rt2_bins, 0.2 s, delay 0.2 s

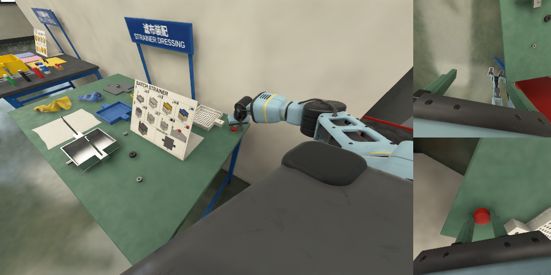R 594 -515 17, 28 -11 -95, 37 93 0, 35. L 422 387 376, 0 0 -100, 0 -100 0, 110. Base. Head -32 46. Camera 147 -42 581, 59 -36 -72, -52 -85 0

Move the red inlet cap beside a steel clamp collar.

0 119 139 145 128 128 128 189 128 128 128 128 128 128 0 128 128 128 128 128
